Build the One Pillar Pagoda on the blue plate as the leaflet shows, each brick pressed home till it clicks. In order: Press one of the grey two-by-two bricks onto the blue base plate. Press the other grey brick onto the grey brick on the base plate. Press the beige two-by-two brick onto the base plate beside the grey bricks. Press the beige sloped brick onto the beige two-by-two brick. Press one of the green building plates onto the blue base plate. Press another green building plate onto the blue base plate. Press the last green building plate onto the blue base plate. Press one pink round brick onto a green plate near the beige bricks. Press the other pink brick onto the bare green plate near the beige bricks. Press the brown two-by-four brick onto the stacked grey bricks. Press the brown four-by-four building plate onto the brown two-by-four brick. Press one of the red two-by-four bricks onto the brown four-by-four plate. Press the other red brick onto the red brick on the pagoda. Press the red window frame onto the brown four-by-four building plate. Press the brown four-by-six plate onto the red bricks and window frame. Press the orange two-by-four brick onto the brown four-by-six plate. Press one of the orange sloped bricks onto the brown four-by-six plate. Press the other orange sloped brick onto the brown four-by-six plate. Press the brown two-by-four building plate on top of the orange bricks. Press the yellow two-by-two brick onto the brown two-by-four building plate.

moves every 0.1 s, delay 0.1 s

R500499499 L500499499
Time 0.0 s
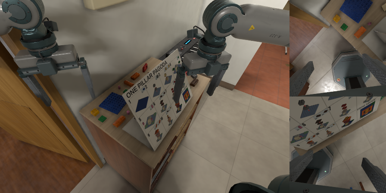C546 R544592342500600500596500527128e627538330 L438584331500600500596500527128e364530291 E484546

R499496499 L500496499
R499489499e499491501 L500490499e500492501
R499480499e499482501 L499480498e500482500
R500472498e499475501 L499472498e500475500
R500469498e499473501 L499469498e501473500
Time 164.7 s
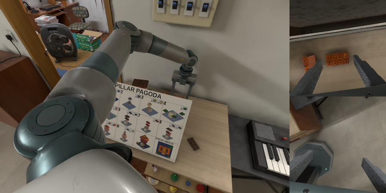C545 R618591230500600500561500420128e638537148 L554656408500600500594500465082e479553387 E552545

hold
hold
L498499500
hold
hold
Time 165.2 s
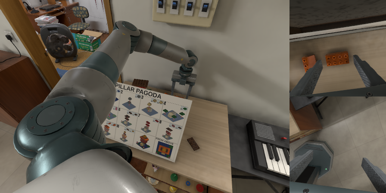C545 R618591230500600500561500420128e638537148 L554656408500600500594500465082e479553387 E552545

hold
L499506500
L499512499
L499516499
L499514499
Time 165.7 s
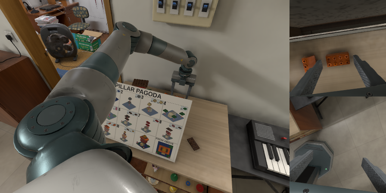C545 R618591230500600500561500420128e638537148 L554658409500600500594500465082e479554387 E552545

L499509499
L499504499
L499501499
L499500499500500500460
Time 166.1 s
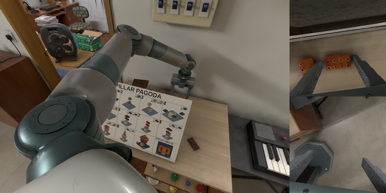C545 R618591230500600500561500420128e638537148 L553662408500600500594500465082e480556387 E552545

L500500499500500500460
L500499499500500500460
L500499500500500500490
L498497499500500500490
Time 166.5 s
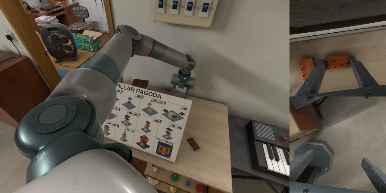C545 R618591230500600500561500420128e638537148 L554662408500600500594500465062e480557387 E552545

L495485497500499500490
L488471494500496500500
L473460489500486500500
L457457484500475500500
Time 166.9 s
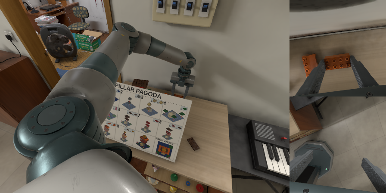C545 R618591230500600500561500420128e638537148 L551656407500600500595500468062e477554387 E552545

L444459483500464500500e439475500
L438461487499456500500
L436464493499450500500
L436466500499445500500
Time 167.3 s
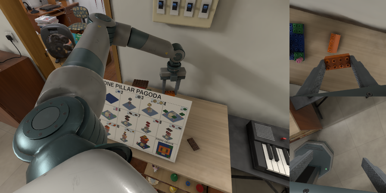C545 R618592230500600500561500420128e638538148 L533643403501600501599499511062e457547388 E552545

L438467507499443501500
L440467513499442501500
L441468521499443501500
L443471527500445500500
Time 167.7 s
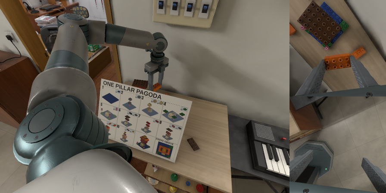C545 R619592230500600500561500420128e638538148 L512632406500600500570500571062e434546383 E552545

L449481531500453500500
L457493530500464501500
L470509523500478501500
L483520514e498502498
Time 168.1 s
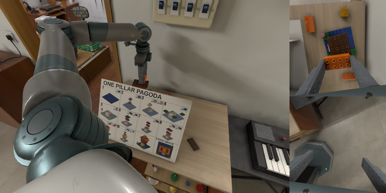C545 R619592230500600500561500420128e639538149 L495626416500600499523501597062e420548378 E552545

L492518506e501499500
hold
hold
hold
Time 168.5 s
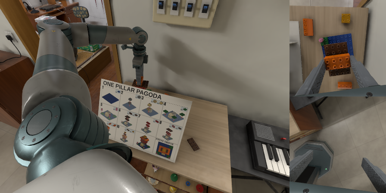C545 R619592230500600500561500421128e638538148 L492632419500600500518500598062e419548377 E552545

hold
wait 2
L501499498
hold
hold
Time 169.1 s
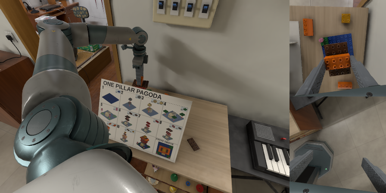C545 R619592230500600500561500420128e639538148 L492632419500600500518500598062e419548377 E552545

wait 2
L501500499
L502501499
L502501499
L501501499
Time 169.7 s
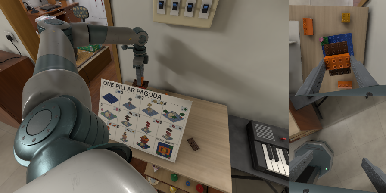C545 R619592230500600500561500420128e639538148 L492632419500600500518500598062e420548378 E552545

L500502499
L500502498
hold
hold
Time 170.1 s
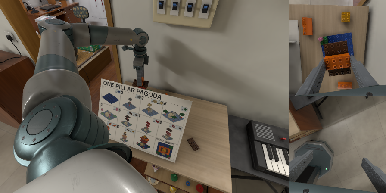C545 R619592230500600500561500420128e639538148 L493633419500600500518500598062e420548378 E552545

L500500499
L500500500
L499500499
L498501498
L498504498
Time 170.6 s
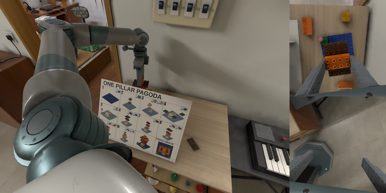C545 R619592230500600500561500420128e639538149 L493633419500600500518500598062e420548378 E552545

L498509499
L497513500
L496516500
hold
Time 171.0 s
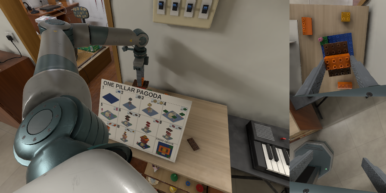C545 R619592230500600500561500420128e639538149 L493634419500600500518500598062e420548379 E552545

hold
L496514500499499500500
hold
hold
L498507499
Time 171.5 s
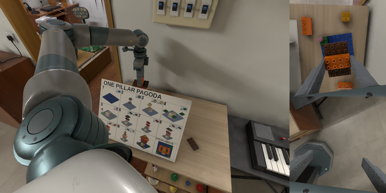C545 R619592231500600500561500420128e639538150 L493634420500600500518500598062e421549379 E552545

L499501499500500500500
L500499499
L500499499500500500510
hold
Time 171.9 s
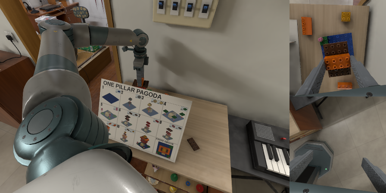C545 R619592230500600500561500420128e639538149 L493634419500600500518500598062e420548378 E552545

hold
hold
L499496498
L498486498
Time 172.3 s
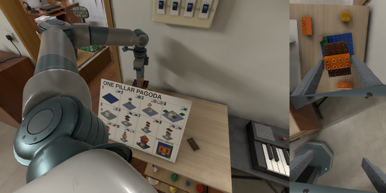C545 R619592230500600500561500420128e639538149 L493634419500600500518500598072e420548378 E552545

L496475497500499500500
L489474492500493500500
L480483486500485500503
L469500480500471500500
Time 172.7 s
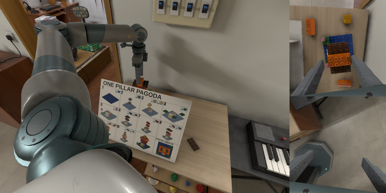C545 R619592230500600500561500420128e638538148 L491627417500600500514500599073e417548376 E552545

L461515476500458500500
L459525475500449500500
L461528476500446500505
L463530477500445500500e471513477
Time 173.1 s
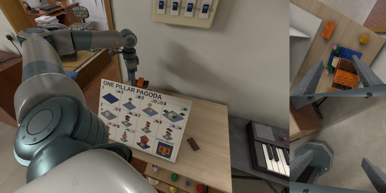C545 R619592230500600500561500420128e639538148 L478633410500600500465500594080e406553369 E552545

L465532477499445500500e474515478
L465538478499448500500
L468543479500453500500
L475543484500467500500
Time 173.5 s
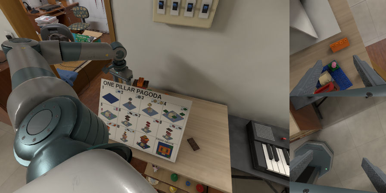C545 R619592230500600500561500420128e639538149 L466645403500600500415500553080e395557361 E552545

L485536490
L494522495
hold
hold
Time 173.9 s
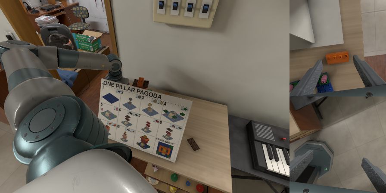C545 R619592230500600500561500420128e639538149 L461657399500600500406500534080e392558359 E552545

L500499499
hold
L500500499
L500505499
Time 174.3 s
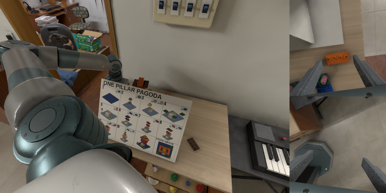C545 R619592230500600500561500420128e639538149 L461657399500600500406500534080e393558359 E552545

L500511499e508494508
L500514499
L500513499
L500509499
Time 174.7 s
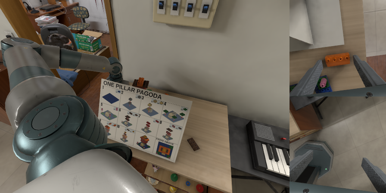C545 R619592230500600500561500420128e639538149 L461661399500600500406500534080e394557360 E552545

L499505499
hold
L500500499500499500460
L500499499500500500460
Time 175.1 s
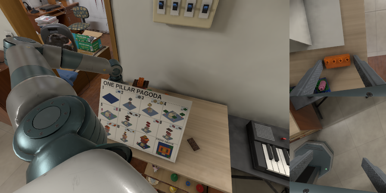C545 R619592230500600500561500420128e639538149 L461663399500600500406500534079e395557361 E552545

L500499499500500500460
L500499499501500500490
L500496499501499500490
L500484498500495500490
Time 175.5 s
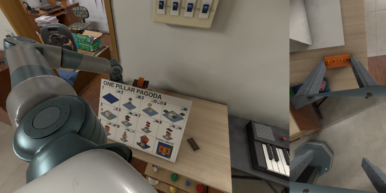C545 R619592230500600500561500420128e639538149 L461663399500600500406500534062e395557361 E552545

L500469499500489500500
L501453500500476500500
L503445503500462500500
L507447514500452500500
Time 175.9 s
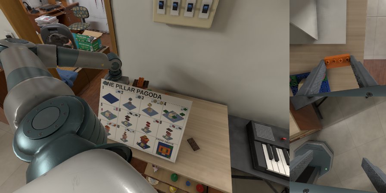C545 R619592230500600500561500420128e639538149 L461652399500600500401500516062e392557359 E552545

L510455525499447500500e512499511
L515463533499445501500e521497519
L519468535500445501500
L526470532500445501500
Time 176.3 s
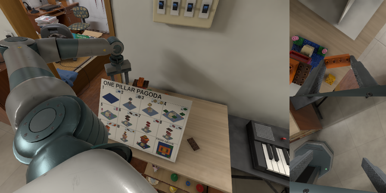C545 R619592230500600500561500420128e639538149 L465637408500600499411500454062e394556360 E552545

L532473527501445500500
L538479521501450500500
L539487516501456500500
L531500511500467500500
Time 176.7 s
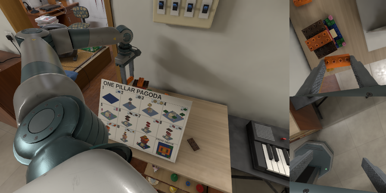C545 R619592230500600500561500420128e639538149 L476629418500600500456500410062e405553369 E552545

L520511506500477500500
L509513502500487500500
hold
hold
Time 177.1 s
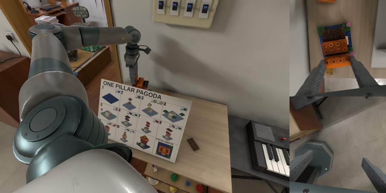C545 R619592230500600500561500420128e638538148 L483632420500600499482499402062e413551374 E552545

hold
hold
L503499498
L506500498501501500500
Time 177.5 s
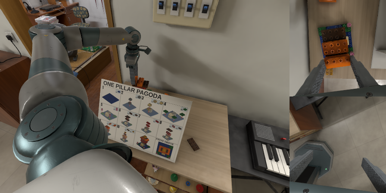C545 R619592230500600500561500420128e639538148 L483632420500600500482500402062e413551374 E552545

hold
L503500498
L500501499
L500502499
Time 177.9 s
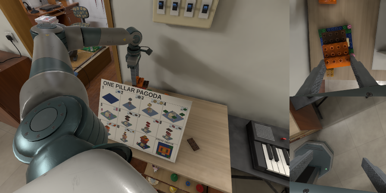C545 R619592230500600500561500420128e639538148 L485632420500600500482500402062e414551375 E552545

L499503499
L500502499
L499501499
L499500500
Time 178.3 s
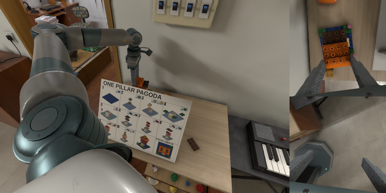C545 R619592230500600500561500420128e639538148 L485634420500600500482500402062e414551375 E552545

L499500499
L500500498
hold
L501500499
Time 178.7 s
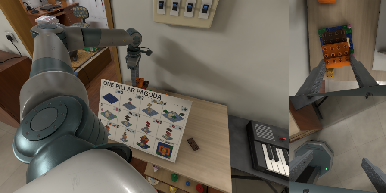C545 R619592230500600500561500420128e639538149 L485634420500600500482500402062e414551375 E552545

L501504499
L500508499499500500500
L500512499
L500515499
hold
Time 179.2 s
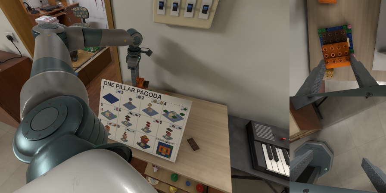C545 R619592230500600500561500420128e639538149 L485634421500600500482500402062e415551376 E552545

hold
hold
L499506499
L500500498500500500500
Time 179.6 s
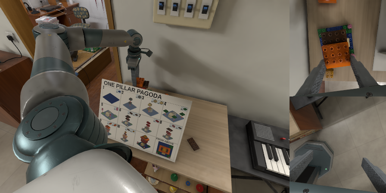C545 R619592231500600500561500420128e639538150 L485635421500600500482500402062e415551376 E552545

L500499498
L500499498500500500510
hold
hold
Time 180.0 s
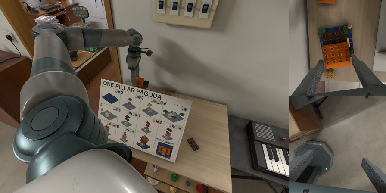C545 R619592230500600500561500420128e639538148 L485635420500600500482500402072e414551375 E552545

hold
L500496499
L501484499
L504470497
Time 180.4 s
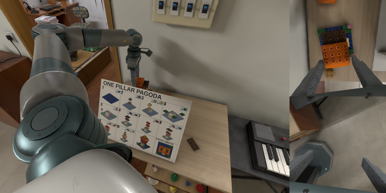C545 R619592230500600500561500421128e639538148 L485634420500600500482500402072e414551375 E552545

L513464493500502500500
L524468488500503500503
L540488484500506500500e528490513
L552510482500507500504e539491518
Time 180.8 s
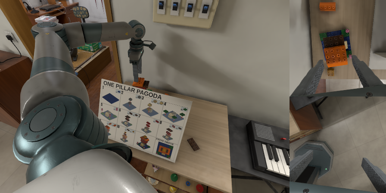C545 R619592230500600500561500420128e639538149 L490623418500600500479500402075e416550376 E552545

L557530485500508500500e547494520
L556542489500508500504e553499520
L553547493500507500500
L552549496500505499500
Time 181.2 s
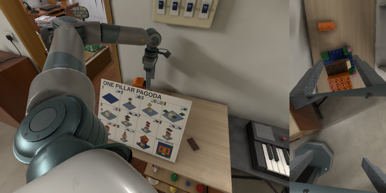C545 R619592230500600500561500420128e638538149 L509634413499600500470500405082e430547382 E552545

L552548497500503499500
L552545498500502499500
L544538499
L532530499
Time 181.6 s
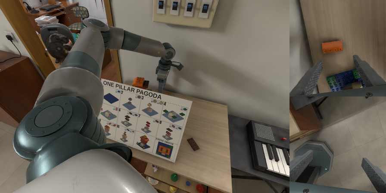C545 R619592230500600500561500420128e638537148 L528650412499600499466499406082e450551387 E552545

L516518500501500499500
L506508499
hold
L500499499
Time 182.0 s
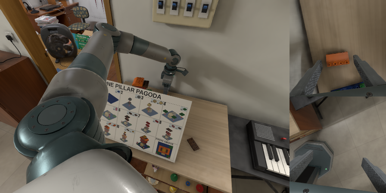C545 R618592230500600500561500420128e638537148 L534657412500600500466500406082e460555388 E552545

hold
L500500500
L499505499
L499511499
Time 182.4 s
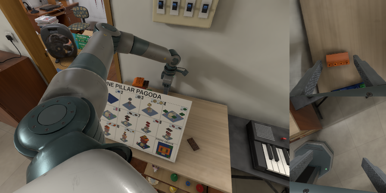C545 R618592230500600500561500420128e638537148 L534657413500600500466500406082e460555388 E552545

L499514499
L499513499
L499509499
L499505500
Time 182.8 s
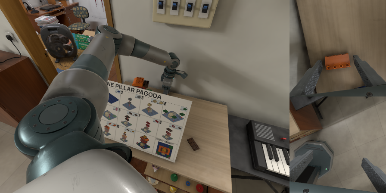C545 R618592230500600500561500420128e638537148 L534662412500600500466500406082e461557388 E552545

hold
hold
hold
L500499499500500500460
L500499499500500500460
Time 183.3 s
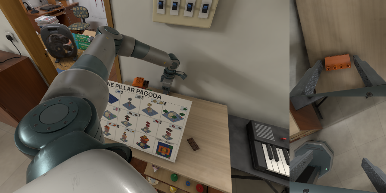C545 R618592230500600500561500420128e638538148 L534663413500600500466500406082e461558388 E552545

L500499499500500500460
L499499499500500500490
L498491498500500500490
L496478497500500500490
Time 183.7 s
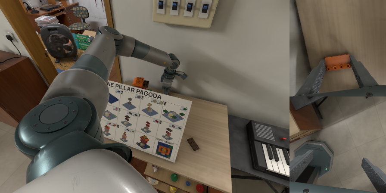C545 R618592230500600500561500420128e638538148 L534663413500600500466500406062e461558388 E552545

L489466493501498500500e483483500
L477459486500495500500e470480498
L468456482500493500500
L465453483499491500500
